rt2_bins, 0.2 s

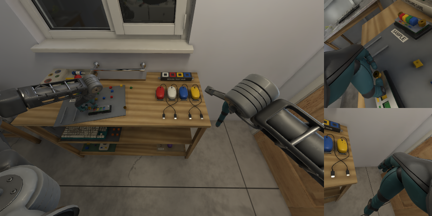R 579 40 236, 0 0 -100, 100 0 0, 96, tips 15 -12 123, 21 106 124, 4 106 125, -13 107 122. L 264 675 30, 1 0 -100, 77 -63 1, 15, tips 17 -26 107, 17 -68 108, 6 -44 74, -10 -40 66. Camera 217 49 624, 46 40 -79, 66 -76 0

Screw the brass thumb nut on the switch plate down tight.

0 128 128 128 128 128 128 0 128 128 128 128 128 128 128 128 128 128 128 128 128 128 128 128 129 129 215 128 128 128 128 128 128 128 128 128 128 128 128
